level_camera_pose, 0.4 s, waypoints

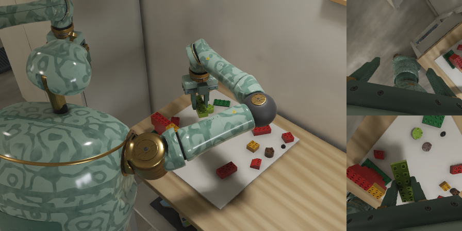R 53 920 1062, 1 100 0, 98 -1 22, 30. L -374 786 1132, 0 100 0, 97 0 -25, 110. Base. Camera 1822, -3 67 74, 100 4 0
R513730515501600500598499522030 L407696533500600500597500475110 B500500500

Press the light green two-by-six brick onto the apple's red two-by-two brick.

R492730512500600500589500454000
